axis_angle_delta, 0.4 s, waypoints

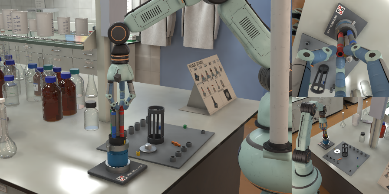R 445 300 1061, -4 2 -100, 100 1 -4, 13, tips 0 -16 146, 13 7 146, -11 6 146. Base. Camera -303 1311 1446, 52 -81 -27, -84 -54 1

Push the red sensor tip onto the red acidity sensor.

position: -0.4 -0.1 0.5; gripper: 1.9; thumb: 0.0 -0.3 0.0; index: 0.2 0.1 0.0; middle: -0.2 0.2 0.0
base: 0.0 0.0 0.0
